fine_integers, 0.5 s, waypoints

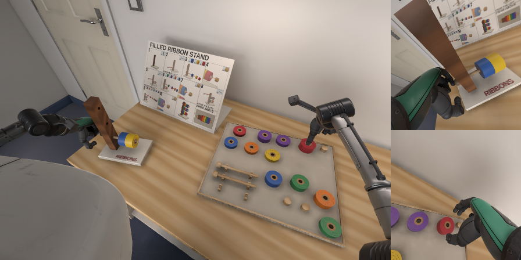R 697 -450 80, 1 -1 -100, 86 -51 1, 57, tips 15 11 124, 24 83 125, 7 83 125, -10 41 66, -21 39 59. L 560 318 68, 0 -17 -98, -100 4 -1, 18, tips 16 -24 106, 17 -70 108, 6 -43 74, -10 -40 66, -21 -39 59. Base. Camera 178 -152 601, 67 17 -72, 20 -98 -4
69678,-45035,8004,27133,15539,-13,5722,1464,1052,12442,2359,8273,12549,653,8276,12547,-987,4070,6598,-2096,3940,5940,55981,31807,6775,20829,-21791,1923,1805,1649,-2369,10633,1677,-7025,10818,638,-4322,7375,-959,-4035,6564,-2150,-3918,5941,0,0,0

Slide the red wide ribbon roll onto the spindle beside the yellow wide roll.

69636,-45001,4287,27136,15538,-12,5728,1466,1042,12442,2359,8314,12549,651,8291,12550,-992,4085,6564,-2142,3941,5870,55972,31793,6766,20826,-21797,1917,1804,1646,-2372,10647,1677,-7029,10727,638,-4359,7358,-963,-4035,6551,-2135,-3935,5907,-2,0,2
